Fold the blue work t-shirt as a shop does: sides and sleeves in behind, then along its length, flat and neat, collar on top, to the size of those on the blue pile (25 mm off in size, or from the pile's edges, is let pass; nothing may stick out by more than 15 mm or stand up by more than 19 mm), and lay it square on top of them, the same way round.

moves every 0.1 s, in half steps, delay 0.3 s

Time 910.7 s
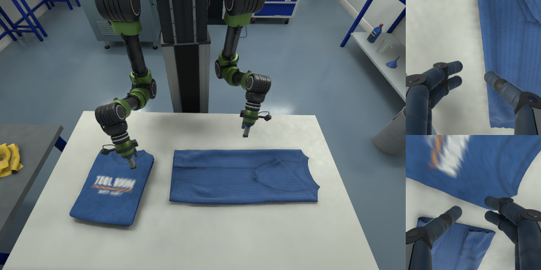C555 R427683346500600505463495593031t500475646i512523647m488523647e428664437 L549682385500600505477505403030t500524645i512477647m488477647e531661474

hold
hold
hold
hold
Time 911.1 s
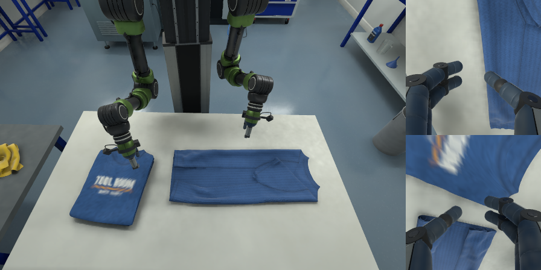C555 R428682346499600505463495593031t500475646i512523647m488523647e428664437 L550682385499600505477505403030t500524645i512477647m488477647e532661474

hold
R504498502500498500500t500493500i500507500m500507500 L496500500500502500500t500507500i500493500m500493500
R505498498500496500500 L486498498500506500500
R513500495498490499500 L473498493500510500500
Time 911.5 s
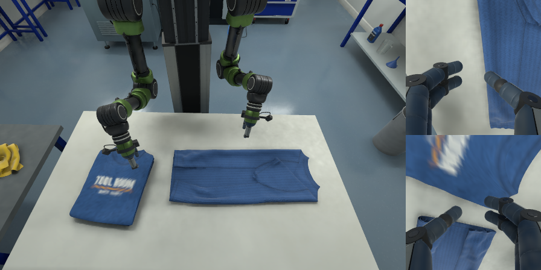C555 R428683346499600505463495593031t500475646i512523647m488523647e428664437 L550682385500600505477505403030t500524645i512477647m488477647e531661474

R523500488498486499500t500498500 L460500487498516499500t500503500
R531502483498480499500 L443500482497524501500
R540502478498476499500 L429502478497530501500
R546504474498470499500 L417502475497536501500
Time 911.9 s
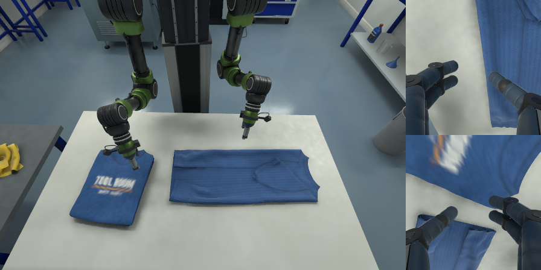C555 R429683345499600505460495592043t500469646i512530647m488529647e428664436 L548682384500600505474505404043t500530645i512471647m488471647e532661474

R551504472496468498500 L409504474497540501500
R551508472496466498500 L406504475497542503500
R551508472496464498500 L404506476498542504500
R550510474498464499500 L406506477498540504500
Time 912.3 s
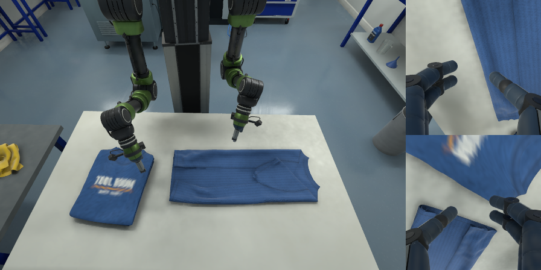C555 R435683342499600504449496586044t500469646i512530647m488530647e428663433 L537683380501600504459504409044t500531645i512470647m488470647e536661473

R551510472497464497500 L406508477497540503500
R549512471497466497500 L407510479497542503500
R549514473497466497500 L406512481497542503500
R549514473496466498500 L407512484497542501500
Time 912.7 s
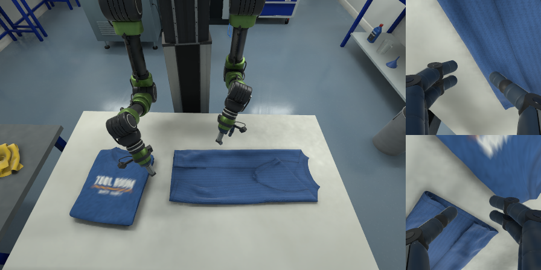C555 R443685337498600502433497575044t500469646i512530647m488530647e429663429 L522684376501600503440503420044t500531645i512470647m488470647e539662468

R548514475496466498500 L409514485497542501500
R548516475498466499500 L410514487497542501500
R546516474498466499500 L410514487498540504500
R548520475498468499500 L411516490498540504500
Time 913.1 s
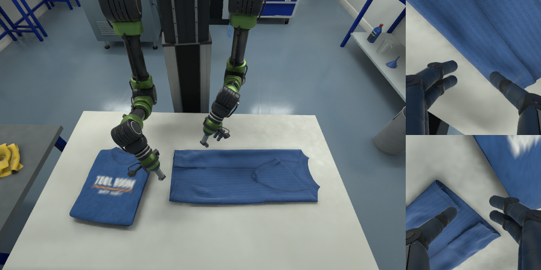C555 R451687333499600501421499561044t500469646i512530647m488530647e430662423 L508686372501600501424502435044t500531645i512470647m488470647e540663461

R546522474498468499500 L411518490498538504500
R545526476498470499500 L411524494499534502500
R545528476500470500500 L413528495499530502500
R543530477501472498500 L416536498499528502500
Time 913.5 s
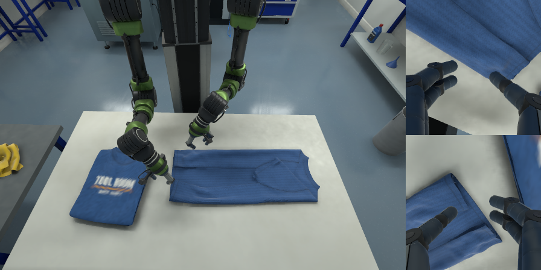C555 R458690328499600500411499546044t500469646i512530647m488530647e431661418 L494688370501600501411501454044t500531645i512470647m488470647e539664454

R540530478501474498500 L422540499499524502500
R536528483498476499500 L432538501499522502500
R530522487498480499500 L445532502500518500500
R521516492498486499500 L458524501499514502500
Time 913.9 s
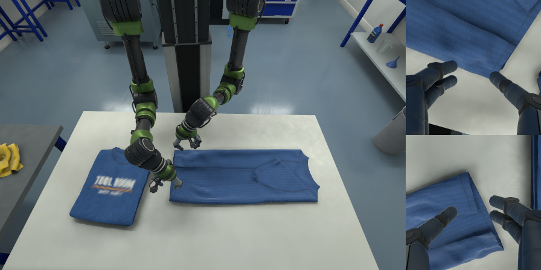C555 R465695324499600500405499531044t500469646i512530647m488530647e433660413 L480693369500600500405500469044t500531645i512470647m488470647e536664448

R513510495500490500500 L471516503
R508506497
L493504501500502500500
L499500502
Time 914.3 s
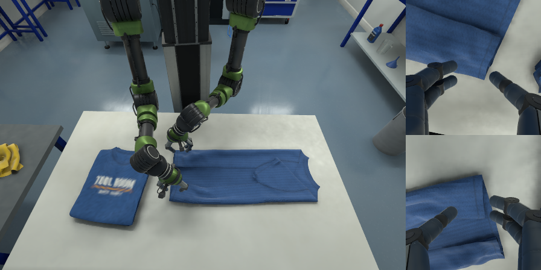C555 R469698322500600500402500521044t500469646i512530647m488530647e435658409 L472698369500600500402500478044t500531645i512470647m488470647e533663444

hold
hold
R501500503 L501500503
R501502503 L501504503
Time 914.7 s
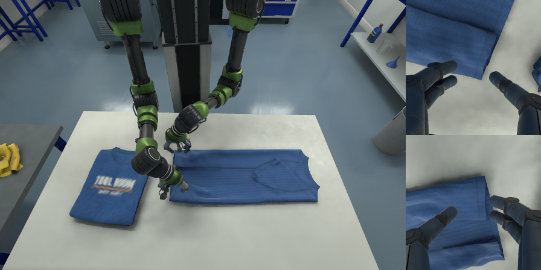C555 R470699321500600500402500519044t500469646i512530647m488530647e435658408 L470699369500600500402500480044t500531645i512470647m488470647e533663444

R501506503 L501508503
R499512502 L499512502
R499518502 L499518502
R499524502 L501522503499500497500
R501528503 L501528503
R501532503 L501532503
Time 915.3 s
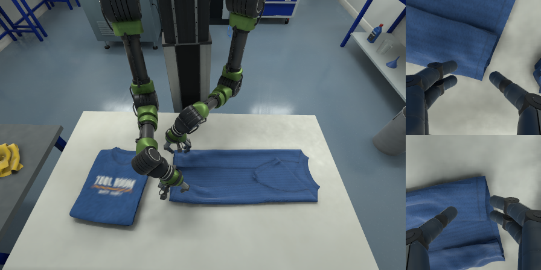C555 R470700321500600500402500519044t500469646i512530647m488530647e435658408 L470700369500600500402500480044t500531645i512470647m488470647e533663444

R501534503 L501534503
R501534503 L501534503501500498500
R499534502498500499500 L501534503
R499534502 L501534503499500497500
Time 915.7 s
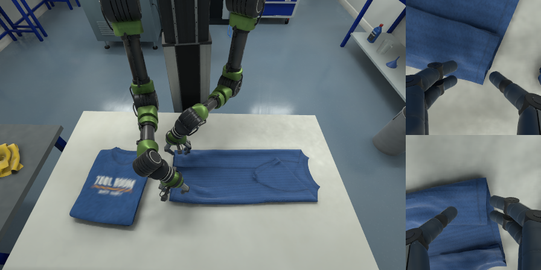C555 R470704321500600500402500519044t500469646i512530647m488530647e435658409 L470704369501600500402501480044t500531645i512470647m488470647e533663444

R499534502 L501532503499500497500
R500530500 L501530503
R501526503 L501526503
R502520501 L499522502
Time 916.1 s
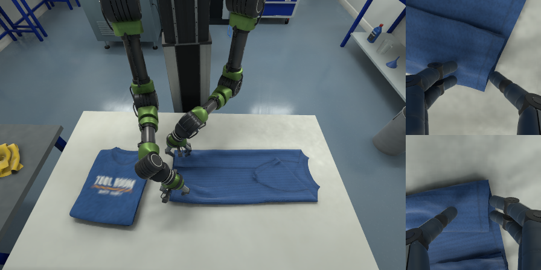C555 R470710321500600500402500519044t500469646i512530647m488530647e435658409 L471710369502600500402502480044t500531645i512470647m488470647e533663445

R501514503 L499514502
L499510502501500498500
R499506502
hold
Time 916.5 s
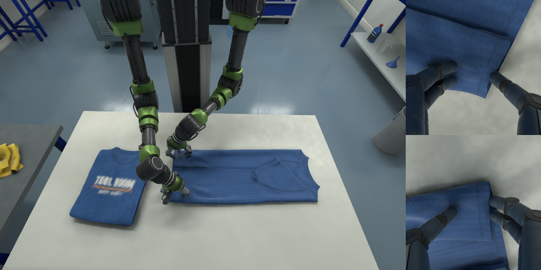C555 R470714321500600500402500520044t500469646i512530647m488530647e435658410 L471714369503600500402503480044t500531645i512470647m488470647e533663445

hold
Li500501500
hold
hold
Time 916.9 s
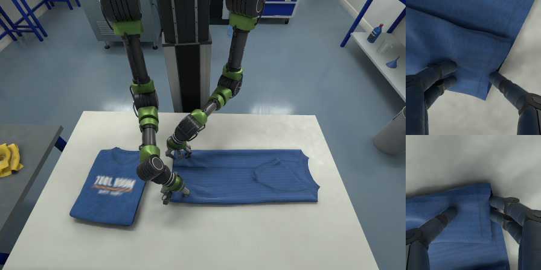C555 R470715321500600499402501519044t500469645i512530647m488530647e435658409 L470715369504600500402504480044t500530645i512469647m488470647e533663445

Rt500505500i500495500m500495500 Lt500496500i500505500m500505500
hold
Ri500495500m500495500 Li500505500m500505500
Rt500505500i500495500m500495500 Lt500496500i500505500m500505500
Rt500505500i500495500m500495500 Lt500496500i500505500m500505500
Rt500505500i500495500m500495500 Li500505500m500505500
Rt500505500i500495500m500495500 Lt500496501i500505500m500505500
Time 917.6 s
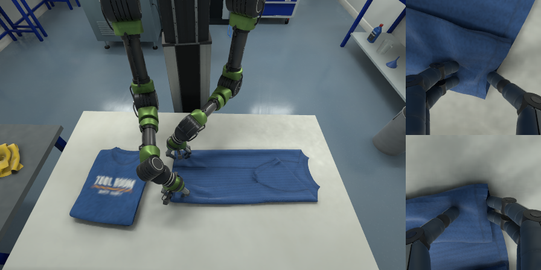C555 R470715321501600499402501519037t500472645i512526647m488526647e435658409 L470715369504600500402504480037t500527645i512473647m488474647e533663445

Rt500505500i500495500m500495500 L502504501500500500500t500496501i500505500m500505500
Rt500505500i500495500m500495500 Li500505500m500505500
Rt500505500i500495500m500495500 Lt500495500i500505500m500505500
Rt500505500i500495500m500495500 Lt500495500i500505500m500506500
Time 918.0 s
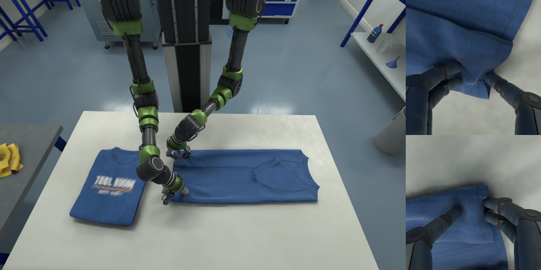C555 R470715321501600499402501519027t500477645i512521647m488521647e435658409 L470715369504600500402504480029t500524645i512477646m488478647e533663445

Rt500505500i500495500m500495500 Lt500495500i500505500m500506500
Rt500505500i500494500m500494500 Lt500495500i500505500m500506500
Rt500499500i500494500m500494500 Lt500495500i500505500m500506500
Rt500499500i500494500m500494500 Lt500494500i500505500m500506500
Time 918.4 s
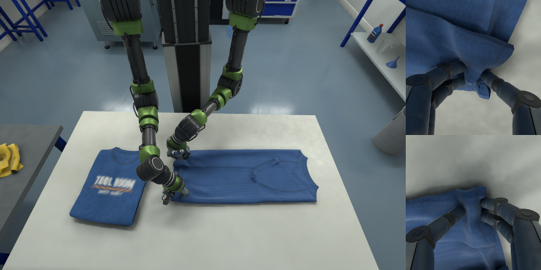C555 R470715321501600499402501519018t500481645i512516647m488516647e435658409 L470715369504600500402504480020t500519646i512481647m488483647e533663445

Ri500493499m500493499 Lt500494500i500505500m500507500
Ri500493499m500493499 Lt500494499i500506499m500507499
Ri500493499m500493499 Lt500498499i500506499m500508499
Ri500493499m500493499 Li500506499m500503498
